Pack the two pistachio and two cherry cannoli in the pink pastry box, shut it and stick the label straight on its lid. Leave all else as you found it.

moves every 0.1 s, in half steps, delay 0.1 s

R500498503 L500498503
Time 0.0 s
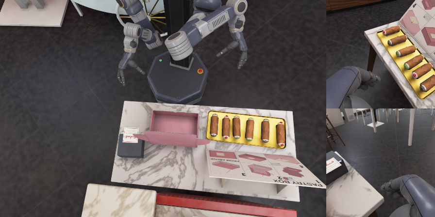C570 R435768389536575444411509455096t515488623i521606624m504606625r487607622l472604602e457795466 L554746395448572454415462537096t515512623i521394624m504394625r487393622l472396602e497701389

R500496503 L500496503
R499488501e500490500 L500488503e497490500
R499476501e499478501 L499476501e497478500
R500466503e497466503 L500466503e497468500
R500458503e500460500 L499458504e497462500
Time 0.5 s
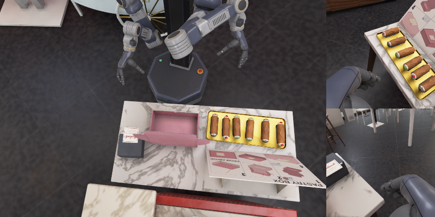C570 R435764389536575444411509455096t515488623i521606624m504606625r487607622l472604602e457792466 L554742395448572454415462537096t515512623i521394624m504394625r487393622l472396602e497698389

R500450503e504454493 L499450504e497458500
R499446501e510450487 L500446503e497458503
R499452501e505454491 L499452501e497460503
R500458503e500460500 L499458501e497462500
R500460503e499460501 L500458503e499460499
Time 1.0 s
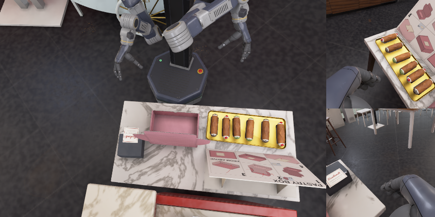C570 R435750389536575444411509455096t515488623i521606624m504606625r487607622l472604602e458777464 L554728395448572454415462537096t515512623i521394624m504394625r487393622l472396602e496684389

R499460504e497462503 L499460504e500460500
R499460504e499460501 L499460504e497462500
R499458501e501458499 L500458503e497462500
R499456501e501458499 L500456503e497460500
R500458503e500458500 L500458503e497460500
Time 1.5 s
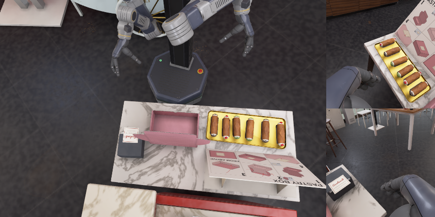C570 R435740389536575444411509455096t515488623i521606624m504606625r487607622l472604602e458768464 L554717395448572454415462536096t515512623i521394624m504394625r487393622l472396602e496675389

R500458503e500460500 L500458503e497462500
R500460503e500460500 L499460504e497462500
R500462503e499462501 L499460504e497462500
R499460501e499462501 L499460501e497464500
R499458501e500460500 L499458501e497462500
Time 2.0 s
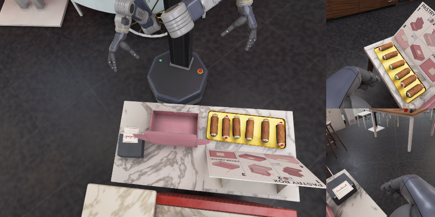C570 R435728389536575444411509455096t515488623i521606624m504606625r487607622l472604602e458757464 L554706395448572454415462536096t515512623i521394624m504394625r487393622l472396602e497664389

R500458503e500460500 L500458503e497460500
R499462504e497462503 L499462504e499462501
R499468504e493466510 L499468504e499464499
R500478503e490474513 L500478503e499472499
R500488503e496488507 L500488503
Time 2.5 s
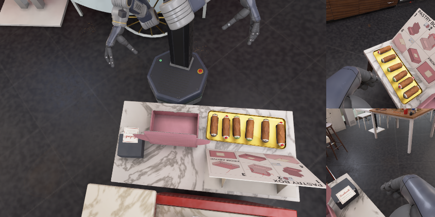C570 R435718389536575444411509455096t515488623i521606624m504606625r487607622l472604602e456745466 L554696395448572454415462537096t515512623i521394624m504394625r487393622l472396602e497651389

hold
R499498501
hold
hold
R474500489494494506500 L482498478497506492500
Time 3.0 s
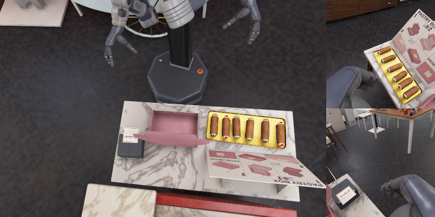C570 R435718389536575444411509455096t515488623i521606624m504606625r487607622l472604602e457745466 L554696395448572454415462536096t515512623i521394624m504394625r487393622l472396602e497651389

R450502474490486513500 L468500450495514485500e409544541
R427506464488480519500 L450502428492518479500e386552571
R417508460485478522500 L440502415489522476500e389572579
R416508464485478524500 L437504413489524473500e406588582
R420506468485478524500 L440506412488524475500e427586577
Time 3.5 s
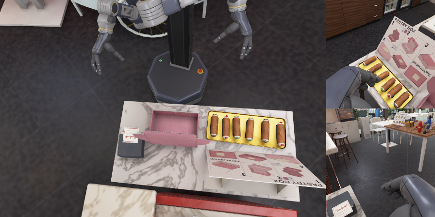C570 R419720380534575443420491441096t515488623i521606624m504606625r487607622l472604602e450746464 L543697377453578458417479552096t515512623i521394624m504394625r487393622l472396602e475663402

R424506475487476526500e482502496 L438508414487526476500e448588572
R429508485485478527500e469504492 L434510418485526478500e466592562
R440506493484480526500e465512502 L432514424485526478500e477584556
R453504500482482527500 L427518428484528479500e484570554
R470502502479482525500 L425520437483530483500
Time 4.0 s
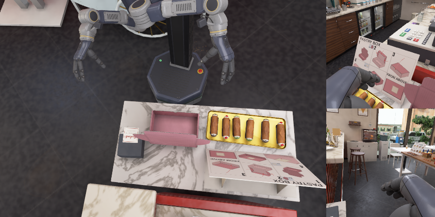C570 R398722374527574438441462429096t515488623i521606624m504606625r487607622l472604602e440748463 L522701352461582459433506574096t515512623i521394624m504394625r487393622l472396602e461690423

R483502506478482523500 L425524448483532486500
R493496513478480523500 L428528462480530489500
R499490518481478520500 L433530475479530491500
R500480535486476520500 L442526483474528492500
R500472550493474521500 L453522488472524492500
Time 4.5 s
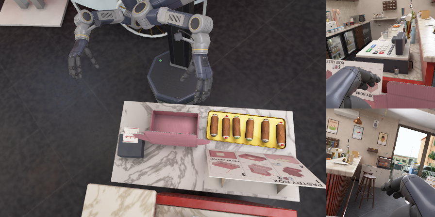C570 R395721377525568431464441428096t515488623i521606624m504606625r487607622l472604602e437750470 L504708343458579456457525587096t515512623i521394624m504394625r487393622l472396602e461703432

R497466558499470521500 L467518497469520492500
R497460561502470521500 L477512503467516494500e532570550
R499458565505470521500 L487508507464512494500e542572554
R499458568508470521500 L497504511464512494500e555578552
R499458568509470520500e429464441 L506498520466514492500
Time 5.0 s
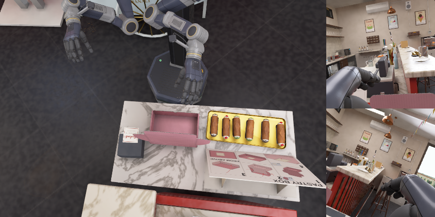C570 R394711393528573438497436423096t515488623i521606624m504606625r487607622l472604602e429747459 L496711342455566440474554580096t515512623i521394624m504394625r487393622l472396602e470723446

R498456567510470518500e409470471 L513494524470518491500
R496462560510474518500e396482514 L516490526479520491500
R497468552509478514500e397490548 L516488526487520490500
R499470551509478511500e400488562 L515488525491522489500
R499466557509476514500e393476569 L518484528491526486500
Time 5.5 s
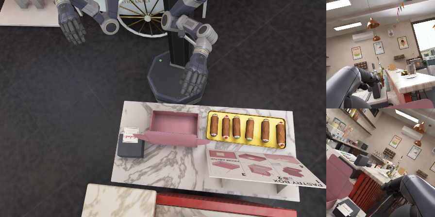C570 R393700411529583453529446421096t515488623i521606624m504606625r487607622l472604602e400740461 L500709349449558436495572569096t515512623i521394624m504394625r487393622l472396602e492742451

R497462564510474518500e392462576 L522482532493528485500
R499462565510476518500e404452575 L524482533495530482500
R500466558509478514500e424450566 L524482533497532480500
R501478537507486507500e456468541 L525482535498532482500
L525480532498532482500
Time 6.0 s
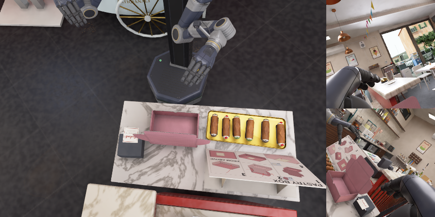C570 R392692427524591466552458425096t515488623i521606624m504606625r487607622l472604602e377729478 L505704358443565449528573562096t515512623i521394624m504394625r487393622l472396602e502745432

L525478529499534480500e540476400
L526478530502532480500e560482414
L526480530502528480500e578490439
L522480529501526482500e600502465
L519480529501526484500e617504481
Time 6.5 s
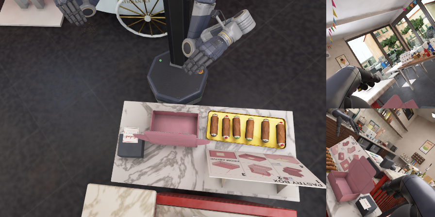C570 R392692427525591466552458425096t515488623i521606624m504606625r487607622l472604602e377729478 L511699367445576466558565550096t515512623i521394624m504394625r487393622l472396602e521741413

L519480529502528483500e623496490
L521480531504528482500e621484491
L522480532504530482500e614472493
L522480535504530482500e609462493
L522478535504530479500e603454496
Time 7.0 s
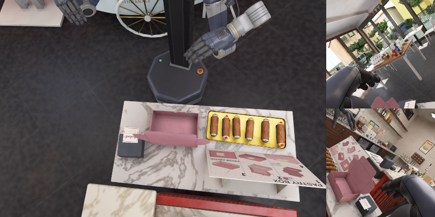C570 R392692427525591466552458425096t515488623i521606624m504606625r487607622l472604602e377729478 L517694376453586482580550532096t515512623i521394624m504394625r487393622l472396602e553736410

L519480532504526482500e585454498
L512490519504514490500e545472499
Le511492500
L499498501
hold
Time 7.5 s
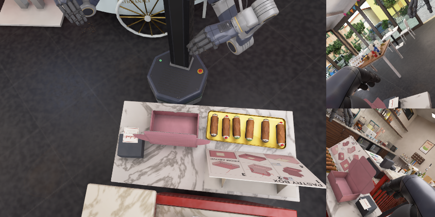C570 R392692427525591466552458425096t515488623i521606624m504606625r487607622l472604602e377729478 L520692380459591490588542524096t515512623i521394624m504394625r487393622l472396602e565729410

hold
hold
R503496506499500501500 L502498504
L503498506
hold
L500500503
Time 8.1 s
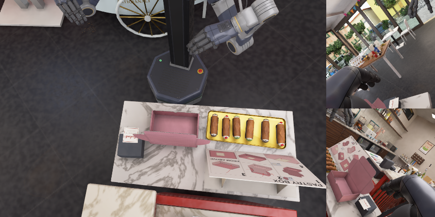C570 R393692427524591466552458426096t515488623i521606624m504606625r487607622l472604602e377729478 L520692380459591490587542524096t515512623i521394624m504394625r487393622l472396602e565729410

hold
hold
B504504504
B512512514
B522522526
B530532535
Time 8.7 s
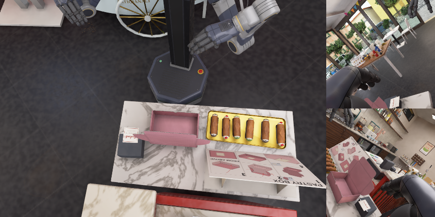C570 R394692424525590466553457427096t515488623i521606624m504606625r487607622l472604602e379729473 L522691380460591489587542525096t515512623i521394624m504394625r487393622l472396602e567729408

B536539542
B539542546
B538541546
B534537541
B528529533
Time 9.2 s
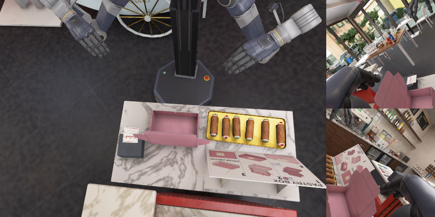C570 R424692379530591472565458437096t515488623i521606624m504606625r487607622l472604602e400729424 L558692358461591483581542540096t515512623i521394624m504394625r487393622l472396602e598729396

B520520524
L492494509499500499500 B510510512
hold
L490496507
hold
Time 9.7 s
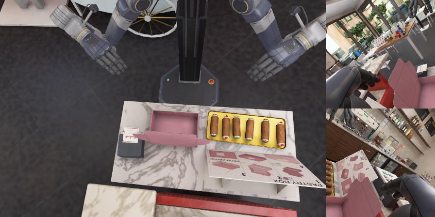C570 R435692367532591473569458441096t515488623i521606624m504606625r487607622l472604602e406729413 L569692354463591480579542545096t515512623i521394624m504394625r487393622l472396602e605729394

hold
hold
hold
hold
hold
